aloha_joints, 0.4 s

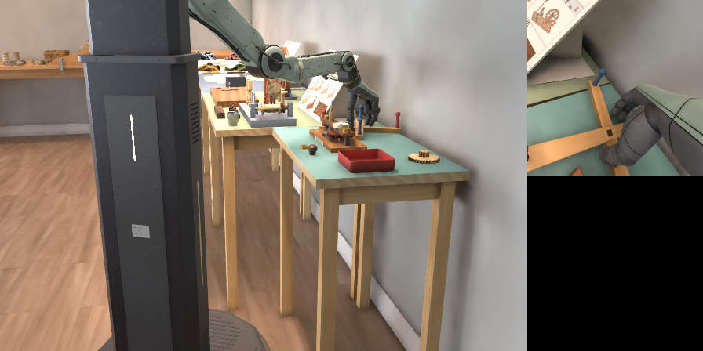R joints 36 43 50 -4 -56 6, 714 -443 835, 0 0 -100, 76 -65 0, 70, tips 20 11 148, 30 101 150, 8 100 150, -13 48 76. Torso joints 639. Base. Camera -1243 -601 1216, 92 25 -29, 26 -97 -1
[0.620, 0.757, 0.868, -0.066, -0.981, 0.108, 0.61, 0.020, 0.011, 0.148, 0.030, 0.101, 0.150, 0.008, 0.100, 0.150, -0.013, 0.048, 0.076, 0.639, 0.000, 0.000, 0.000]

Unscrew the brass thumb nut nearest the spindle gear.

[0.621, 0.757, 0.894, -0.065, -1.009, 0.105, 0.60, 0.020, 0.012, 0.148, 0.031, 0.099, 0.150, 0.008, 0.100, 0.150, -0.013, 0.048, 0.080, 0.639, 0.000, 0.000, 0.000]
